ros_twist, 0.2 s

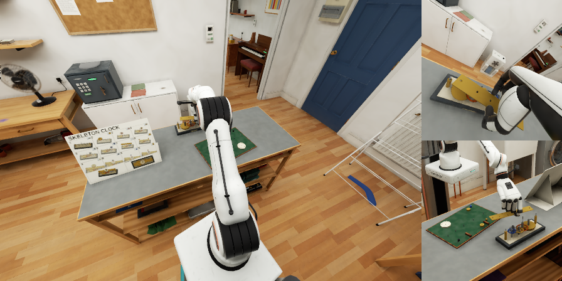R 825 -243 134, -1 0 -100, 92 -39 -1, 20, tips 24 38 156, 24 94 157, 9 64 89, -15 61 79, -32 60 72. Camera 12 113 783, 60 -36 -72, -52 -86 0

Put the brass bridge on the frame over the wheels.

twist: {linear: {x: 0.129, y: 0.056, z: 0.013}, angular: {x: -0.01, y: -0.01, z: 0.64}}
gripper: {position: 0.005}
thumb: {thumb_x: 0.000, thumb_y: 0.000, thumb_z: 0.000}
index: {index_x: 0.000, index_y: 0.000, index_z: 0.000}
middle: {middle_x: 0.000, middle_y: 0.000, middle_z: 0.000}
ring: {ring_x: 0.000, ring_y: 0.000, ring_z: 0.000}
little: {little_x: 0.000, little_y: 0.000, little_z: 0.000}
